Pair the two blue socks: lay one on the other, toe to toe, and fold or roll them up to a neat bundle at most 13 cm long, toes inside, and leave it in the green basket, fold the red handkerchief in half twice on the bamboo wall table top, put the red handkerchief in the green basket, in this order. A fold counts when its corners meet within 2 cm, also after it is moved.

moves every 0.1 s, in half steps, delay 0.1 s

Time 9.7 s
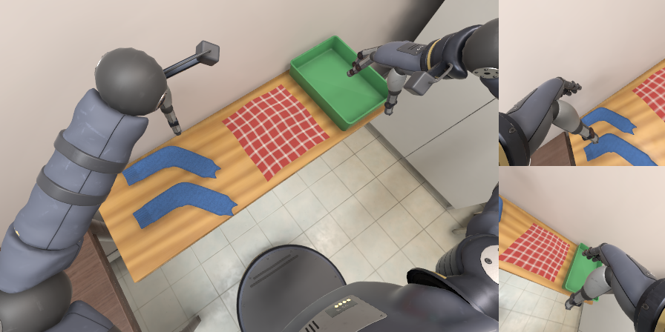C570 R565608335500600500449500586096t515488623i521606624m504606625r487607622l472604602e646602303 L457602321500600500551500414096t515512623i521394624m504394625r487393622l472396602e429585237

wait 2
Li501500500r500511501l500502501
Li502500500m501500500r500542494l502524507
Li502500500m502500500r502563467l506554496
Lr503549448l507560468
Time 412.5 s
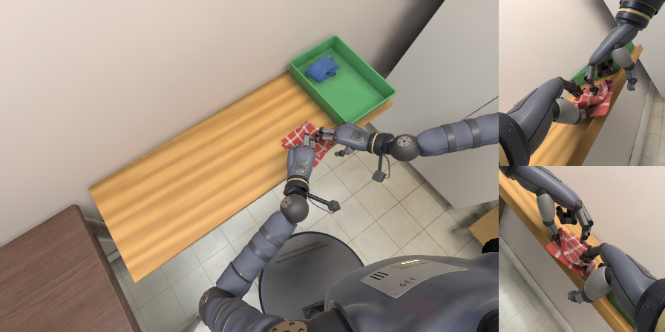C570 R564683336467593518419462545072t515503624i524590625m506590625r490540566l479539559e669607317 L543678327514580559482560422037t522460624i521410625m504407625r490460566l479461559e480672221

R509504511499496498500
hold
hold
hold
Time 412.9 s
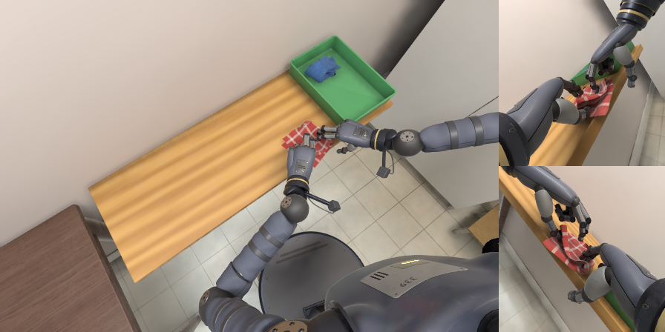C570 R566683338466593518417462542073t515503624i524590625m507591625r490540566l479539559e671607316 L543678327514580559482560422037t522460624i521410625m504407625r490460566l479461559e480672221

L501502502
R501496502m499497500
R499482498497504499500e498476505
R497470493500508500500e496472506
R498468486500512500500m500501500
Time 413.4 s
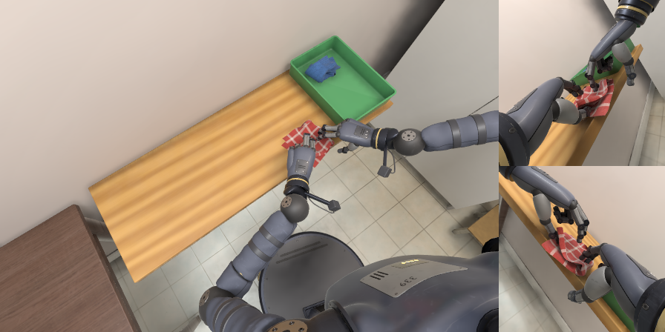C570 R566681338467593518418463544071t515503624i524590625m506588625r490540566l479539559e671605316 L543678328514580559482560422037t522460624i521410625m504407625r490460566l479461559e480672221

R501476476500516500500
R503488464500524500500m501502500
R505498459500528500500
R505506465500522500500m500501500
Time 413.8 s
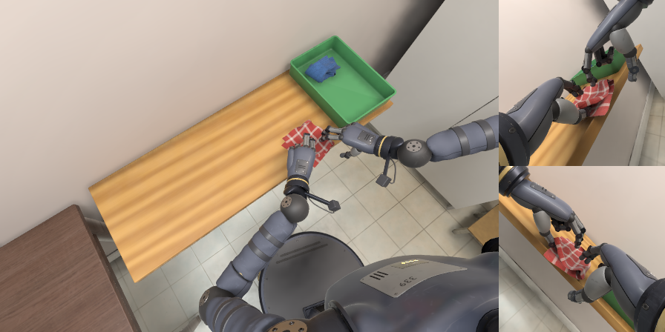C570 R566677331470593522426462555072t515503624i524590625m506590625r490540566l479539559e671603316 L543678328514580559482560422037t522460624i521410625m504407625r490460566l479461559e480672221

R502512480500514500500
R503520492e487512505
R504526498500502500500e489510505
R503528501e492516501
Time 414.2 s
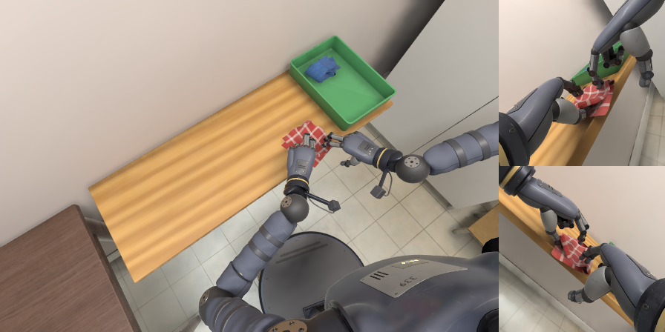C570 R567680328472593525431462562072t515503624i524590625m506590625r490540566l479539559e668608317 L543678328514580559482560422037t522460624i521410625m504407625r490460566l479461559e480672221

R501524502e496516500
Re499510498
R500504500
hold
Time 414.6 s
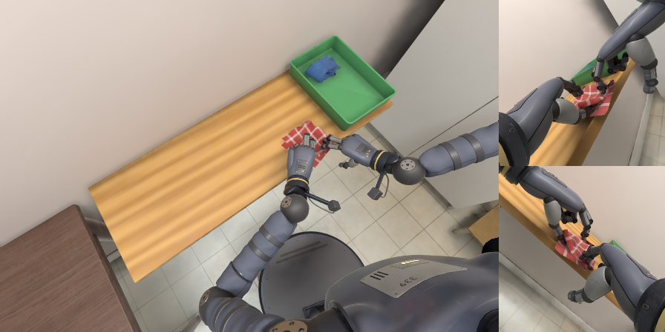C570 R568683328472592526431462562073t515503624i524590625m506591625r490540566l479539559e668610317 L543678327514580559482560422037t522460624i521410625m504407625r490460566l479461559e480672221

hold
R505502502
R510502504499498498500m501499501e517502489
R514502507e522504485
R516502507497498499500m500498501e522500485
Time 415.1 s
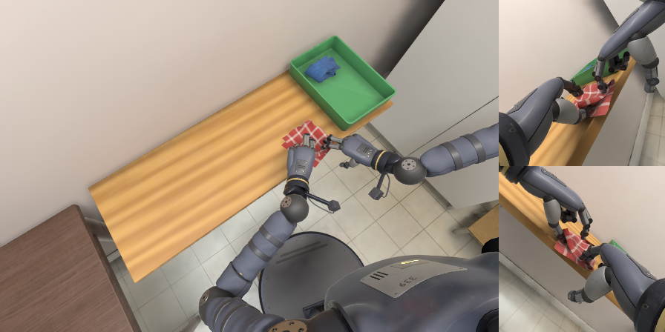C570 R568683328472592525431462561073t515503624i524591625m507592625r490540566l479539559e669611316 L543678328514580559482560422037t522460624i521410625m504407625r490460566l479461559e480672221

R516504507
R514504507500498500500m499496500
R514504507500498500500
R513504506m499495500 Lt499503501
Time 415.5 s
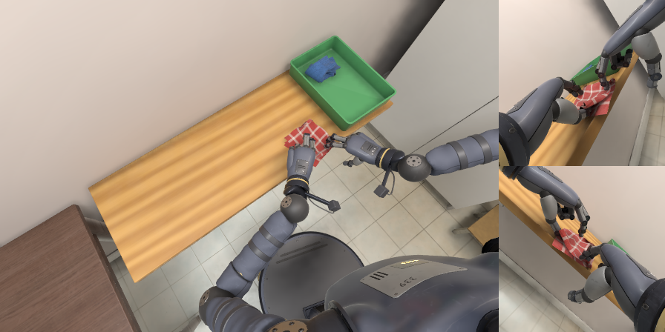C570 R571683329471592525430462560074t515503624i524591625m507593626r490540566l479539559e673611313 L543678328514580559482560422037t522460624i521410625m504407625r490460566l479461559e480672221

R510504504i499499500
hold
R503504501499500498500m498495500
Rm498494500
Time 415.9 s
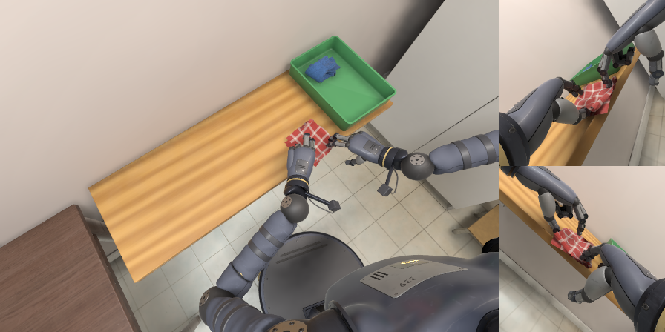C570 R573683330471592525429462559074t515503624i523591625m507592626r490540566l479539559e675610312 L543678328514580559482560422036t522460624i521410625m504407625r490460566l479461559e480672221

R503500501i500499500
R503486501497500499500
R500472500m499495499
R490468496500498500500
